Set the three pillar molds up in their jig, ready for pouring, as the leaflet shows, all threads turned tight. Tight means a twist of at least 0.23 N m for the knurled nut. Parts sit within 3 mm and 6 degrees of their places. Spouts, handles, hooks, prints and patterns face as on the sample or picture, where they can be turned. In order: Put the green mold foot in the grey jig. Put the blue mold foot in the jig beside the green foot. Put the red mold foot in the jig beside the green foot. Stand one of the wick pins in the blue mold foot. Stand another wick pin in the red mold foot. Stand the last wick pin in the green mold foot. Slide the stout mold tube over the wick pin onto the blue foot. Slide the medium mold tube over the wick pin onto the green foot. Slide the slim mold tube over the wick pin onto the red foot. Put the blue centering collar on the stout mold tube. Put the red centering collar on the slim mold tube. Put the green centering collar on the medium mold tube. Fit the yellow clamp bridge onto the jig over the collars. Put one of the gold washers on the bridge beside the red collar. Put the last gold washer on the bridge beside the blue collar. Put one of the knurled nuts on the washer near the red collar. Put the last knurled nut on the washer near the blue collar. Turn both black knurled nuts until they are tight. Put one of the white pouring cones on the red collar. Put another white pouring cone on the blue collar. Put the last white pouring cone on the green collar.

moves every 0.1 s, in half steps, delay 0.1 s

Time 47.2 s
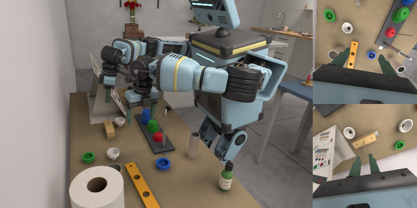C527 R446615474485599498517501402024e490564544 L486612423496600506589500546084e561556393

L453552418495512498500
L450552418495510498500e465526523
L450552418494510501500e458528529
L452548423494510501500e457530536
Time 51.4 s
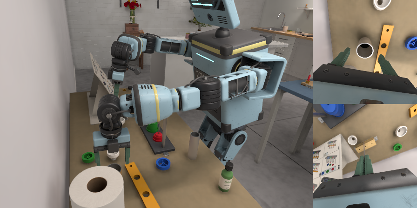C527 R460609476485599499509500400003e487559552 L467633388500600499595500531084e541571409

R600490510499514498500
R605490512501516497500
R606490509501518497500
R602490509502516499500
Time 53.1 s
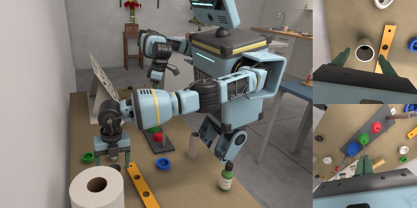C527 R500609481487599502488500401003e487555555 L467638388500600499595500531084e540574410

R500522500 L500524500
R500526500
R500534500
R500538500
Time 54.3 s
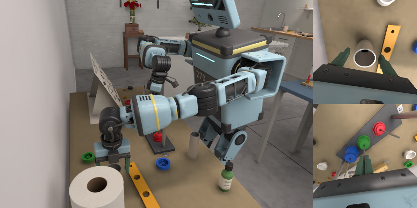C527 R500623481487599501488500401003e486563554 L467644388500600499595500530084e540577411

L500500500
hold
hold
hold
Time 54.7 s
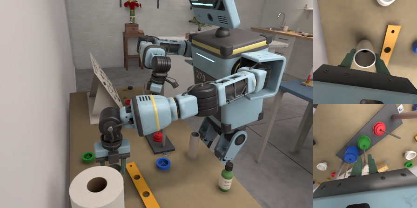C527 R500623481487599501488500401018e486563554 L467644388500600499595500530056e540577411

hold
hold
hold
R500476500500500500540 L502482510
R500450500500500500540 L505464524
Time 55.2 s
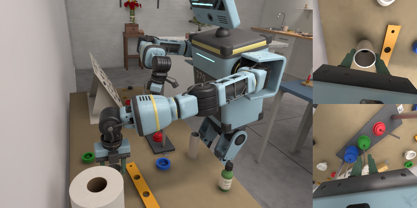C527 R500623481486599501488500401018e486563554 L467644388500600499595501530056e540577411

R502432504500496496540 L509456538500498500500
R503432512500492491540 L514462553e523464474
R501454530498490492531 L518460571500498500500e523460474
R501482548498490492500 L521458585500496500500e521464479
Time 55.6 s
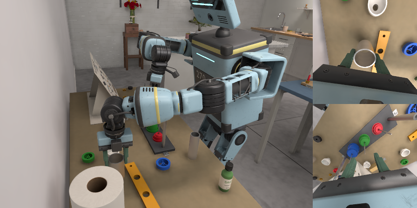C527 R500610481489599501491500400060e486557556 L468636396500600498595501531056e544571405

R502502565500490491500 L522456594e515468489
R502514579499488489500 L523456595502496499500e507470497
R503520591499486489500 L523456595e503470501
R503524600501486488500 L524460597502496499500e496474506
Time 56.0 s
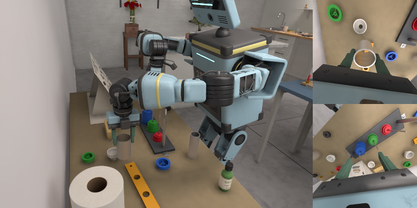C527 R500609495496600499499499400077e483558570 L473627415499600498594501534056e548563402

R503524605503488488500 L522458598e493472512
R503522605503488488500 L521454596500496500500e490466520
R503524605500486487500 L523458595
R503524605500486487500 L523456595502498499500
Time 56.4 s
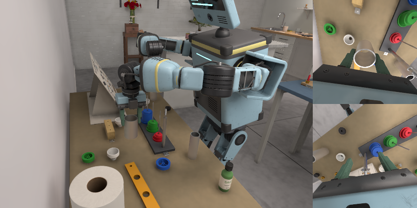C527 R500614517505600500509500400077e482564593 L477618437499600499593502537056e547557404

R503526605503486488500e533518602 L523460595502496499500
R503524605504486489500 L523458595
R503522605504486489500 L523456595500496500500
R503524605503486488500 L524458597e476468547
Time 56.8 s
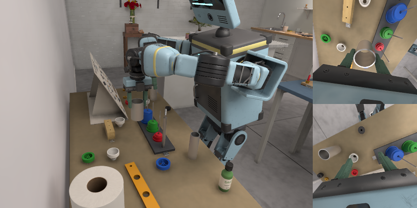C527 R501619540514599502520499402077e489569617 L481609458499600499592502539056e543551411

R501524606503486488500 L523458595500498500500e477466551
R501524606506486488500 L523458595499496498500e479468554
R501522601506486488500 L522458594e479470559
R502520594504488489500 L522464589502498499500e481474558
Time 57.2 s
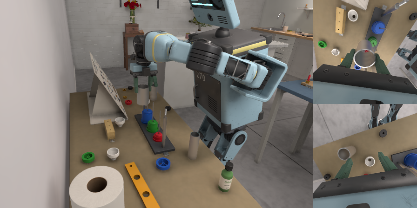C527 R501625563522597506530500405077e502572636 L486599479499600499591501541056e538544422

R503516576503490492500 L520476579502498499500
R502510550502492495500 L516488566501496502500
R500506524 L510512544
R499502507 L505524524
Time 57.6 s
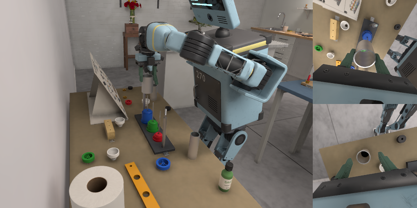C527 R501628580528596510537499407077e513573647 L490594497499600499590501543056e534540433

R499500498503500501500 L502520510
R499500498
hold
hold
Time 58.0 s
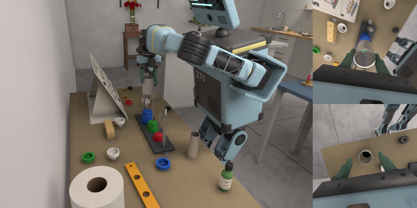C527 R501628581527595511538500407077e513573647 L491598500498600499590502544056e532542435

R500516500 L499518498499500498490
R500532500 L497538499
R500540500 L498560501e492524497
R498540501 L500572500e492530497
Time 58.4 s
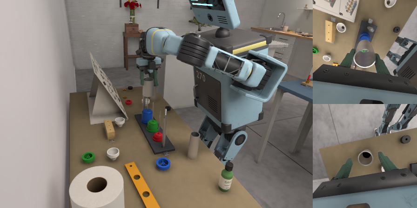C527 R501632581528595511538500407077e513574647 L491602500499600499590501544056e531544435

R500534500 L500578500e491536495
R499522498 L500574500e490534498
R500512500 L500560500
L500538500
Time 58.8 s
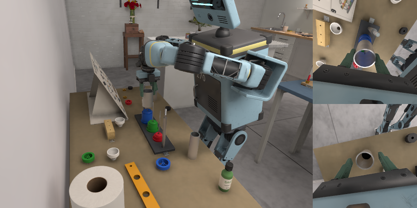C527 R501639581528595511538500407077e513576646 L490618500499600499590501544056e529551435

L500524500
L500518500
L500514500
L500514500
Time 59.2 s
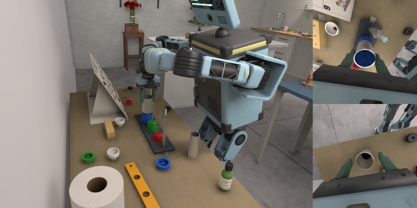C527 R501639581527596511538500407077e513576647 L490625500499600499590501544056e528555435

L500518500
L500520500
L500524500
L500528500500500500500
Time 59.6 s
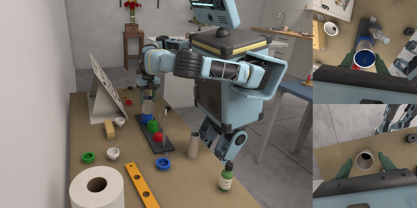C527 R501639581527596511538500407077e513576647 L490626500499600499590501544056e528556435

hold
L499518498
L498508496
L499502498
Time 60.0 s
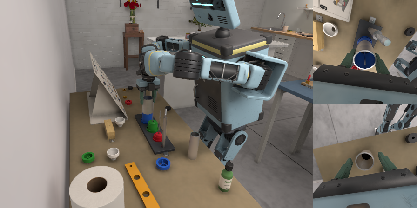C527 R501640581528595511538500407077e513576646 L490627500499600499590501543055e528557435

L499500498
hold
hold
hold
R500502500500500500466 L500502500500500500513
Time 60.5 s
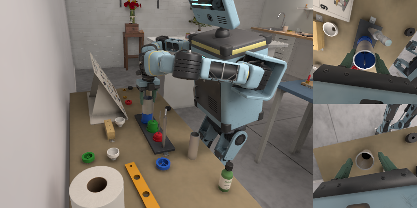C527 R501639581527596511538500407077e513576647 L490627500499600499590501543055e528557435

hold
hold
R500500500
hold
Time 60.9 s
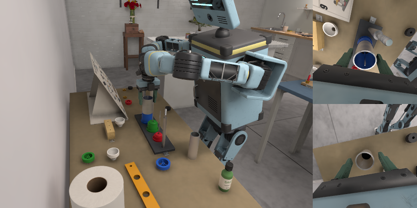C527 R501640581527596511538500407077e513576647 L490628500499600500590501543068e528557435

hold
hold
hold
R499480489500504500500 L500478500
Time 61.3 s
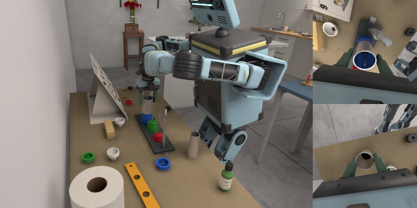C527 R501639581527596511538500407048e513576647 L490628500499600499590501543068e528557435

R500460476500506500500 L500454500500498500500e507470501
R500452458500510500500 L503434496500492500500e512456501
R500454445500514500500 L507430492497484499500
R499452428500520500500e450484455 L515446480496482497500
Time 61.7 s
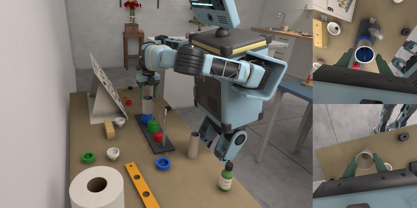C527 R501633576528596510533500406048e510575644 L491619500499600499589502546068e529551435

R498448412500524500500e441480442 L524468467496482497500
R499446405499524498500e441480433 L534486451499480498500
R500444402499524498500e446478428 L543490442499478498500
R500448402500526500500e450476422 L553496430496476497500
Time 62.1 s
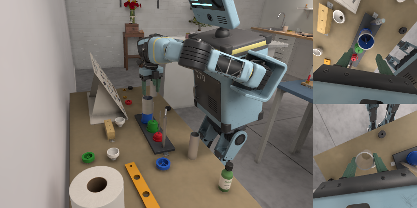C527 R501622558529595505517500402048e498571632 L496610494500600498581501558068e534545429

R498448403498526501500e455474424 L558498422496476497500
R499446405498524501500e461472423 L561498418496474497500
R498446403500524500500e466468419 L563498417497472495500
R498444403500526500500e474464417 L563496417497474495500
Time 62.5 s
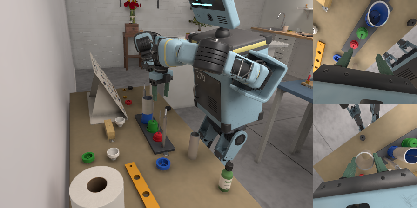C527 R501610537530595500499500400048e488565614 L508610477502600496569501572068e544543413

R498448403500526500500e479466419 L563500417497474495500
R498446403498524501500e486464418 L563498419496472497500
R498448403498524501500e489464417 L565500418496472495500
R498446403498526501500e496462418 L563498419497474495500
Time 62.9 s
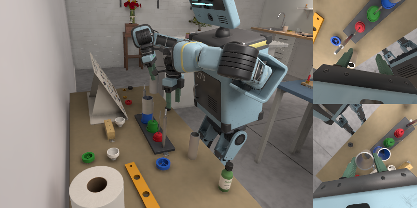C527 R501599516529596494480501402048e483558596 L522609460506600496553501585068e560542398

R499448405500526500500e503464417 L562500420497474495500
R498448403500526500500e509462416 L558506422498472496500
R499460405498524501500 L554522428497470495500
R498494417498522501500 L544544444497470495500
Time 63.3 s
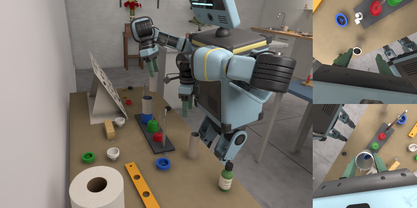C527 R501587494527596489461501408048e484549577 L536610442510599496534500594068e581547386

R498526435498518501500 L529558464498472496500
R498546463500510500500 L514558482498478496500
R498542487 L504542494498486496500
R498526501 L502522499
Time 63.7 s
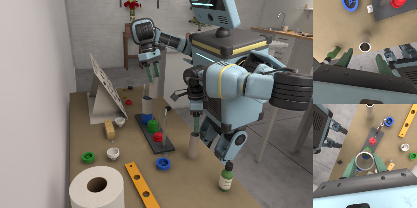C527 R501590480525596485449500414048e485550565 L544621433514599498514500599068e590555381

L501508502500498500500
hold
hold
R500514500500500500490 L500516500
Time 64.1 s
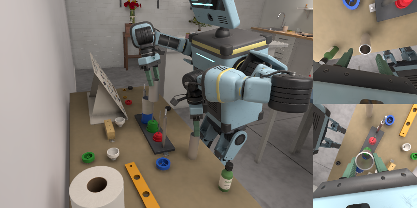C527 R501594480525596485449500414048e485551565 L544624433514599498511501599068e590556381

R500534500 L500532500
R500554500501500497500 L500540500e491508500
R500568500 L500540500
R500576500e495532503 L500532500
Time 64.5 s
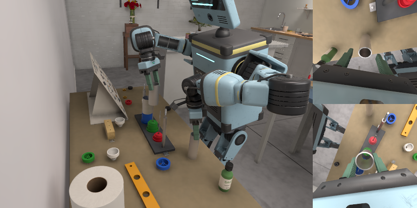C527 R501602480526595485449501414048e483557565 L544631433515599498511501599068e588559381

R500576500 L500522500
R500568500 L500512500
R500562500
R500546500
